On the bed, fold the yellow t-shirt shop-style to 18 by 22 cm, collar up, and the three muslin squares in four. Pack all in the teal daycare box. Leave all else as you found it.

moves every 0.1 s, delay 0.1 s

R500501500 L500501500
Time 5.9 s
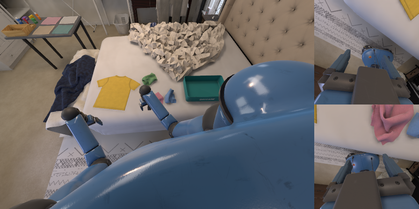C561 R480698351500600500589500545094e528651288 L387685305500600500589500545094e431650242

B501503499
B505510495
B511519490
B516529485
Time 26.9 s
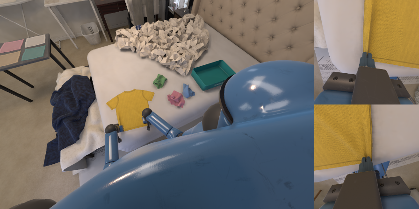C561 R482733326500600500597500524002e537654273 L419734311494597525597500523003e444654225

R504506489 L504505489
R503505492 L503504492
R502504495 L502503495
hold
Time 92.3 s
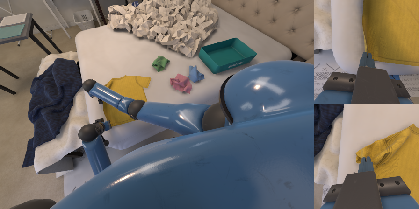C561 R388667366468586539577500564002e477616305 L419666304488588545596500526002e449653210

R497482504503502501500 L502497499500498499500
R498480505503502502500 L502497499500498499500
R499480505502503502500 L502498499
R500481505501503502500 L502498499500499500500
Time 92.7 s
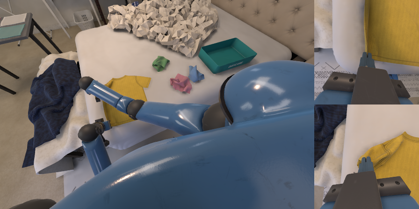C561 R387659368467584544579499562002e476615304 L420665304487588545596499529002e449653211

R501481504501503502500 L503497499500499501500
R503482504500503501500 L503497499500499501500
R506483505499504502500 L503497500499499501500
R508484506498504502500 L504497500499499502500
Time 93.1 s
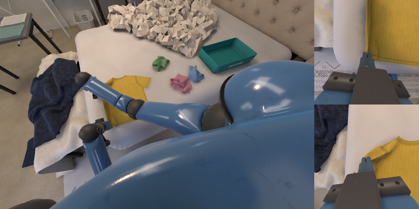C561 R387650370467583546582500558002e476615305 L421663303486588545595500530002e448653211

R510485507498504502500 L505498501500499502500
R511485508498505503500 L505498501500499502500
R513486509497506504500 L506498502500499503500
R516486510497506504500 L507498503500499503500
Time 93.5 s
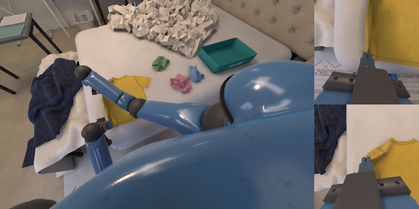C561 R392643373467583546585505552002e478616307 L423662304483588544595503532002e447653211

R516488509497506504500 L506498503500500503500
R515490508497505503500 L505498502500500503500
R511493506498504502500 L504499502
R507497503499502502500 L503500502500500501500
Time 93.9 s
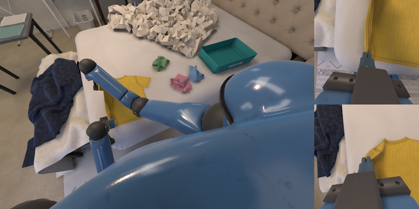C561 R398637377466583545589512544002e481618309 L425660305478587544594507532002e446653212

R503499502
hold
R500501500500501500500
hold
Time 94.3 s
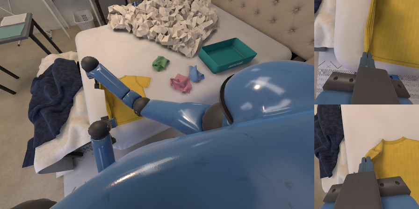C561 R400636378465583545589514543002e482618310 L426660305477587544594508532002e446653212

hold
hold
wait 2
R503501501499500501500 L501501500500500501500
R506502502498500502500 L503501500500499502500
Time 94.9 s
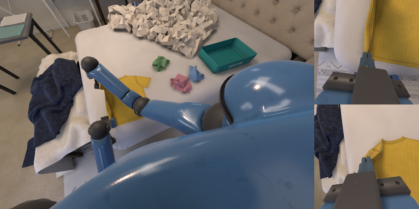C561 R400636378466583545590515542002e482618310 L426660305477587544594508532002e446653212

R511503504498501503500 L505501501500499503500
R515505505497501503500 L506502502499499503500
R518507506496501504500 L507503502499499503500
R518508506496501505500 L507503502499499504500
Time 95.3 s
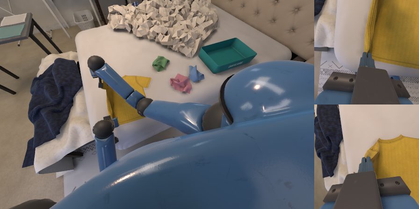C561 R406638379463583542589520540002e486621311 L428660306473586543593512534002e446653213

R518509506496501505500 L507503502499499504500
R518509506496501504500 L508503502499499504500
R518509506496501504500 L507504502499499504500
R517510506496501504500 L506504502499499504500
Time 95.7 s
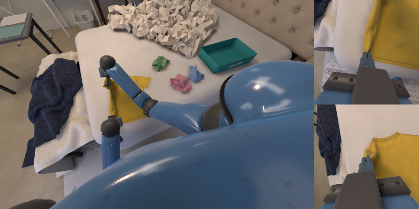C561 R414641382457582537588529538002e493627312 L431661307467585541592519535002e445653214

R517512506496501504500 L506504502499499504500
R517512505496502504500 L507504502498499504500
R517513505497501504500 L507505502498499503500
R517515505497501504500 L506505502499499503500
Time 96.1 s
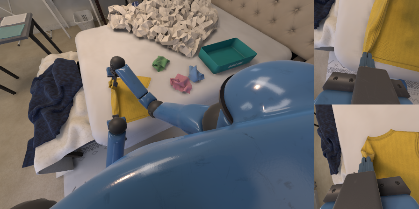C561 R421646384453582534587536534002e499631312 L434663308461584539590525536002e444654216

R515516505497501504500 L505506502499499504500
R514516505496501504500 L505506502499499504500
R514516505496501504500 L505506501499499503500
R513518504497501504500 L505505501499499503500
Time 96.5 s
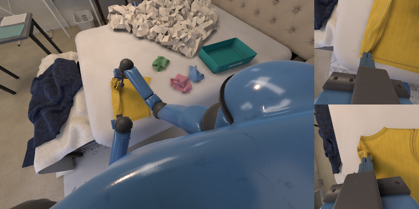C561 R428652387448580530585543531002e506635312 L436665308456582537588530537002e444654217

R511518503497501504500 L505506502499500503500
R510518503497501504500 L504506502499500503500
R510519503497501504500 L503506501499499503500
R509520503497501503500 L503506500499499503500
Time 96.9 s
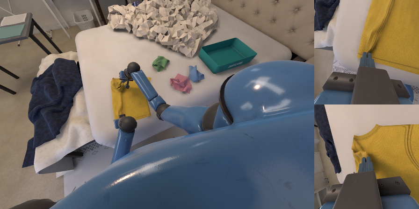C561 R433660388444578527582549528002e511638311 L438667309452581535586535537002e445654219

R508519503497501503500 L503506500499499503500
R506517502498501503500 L502506501500499503500
R504513501498500502500
R502509500499500501500 L501503500499500501500
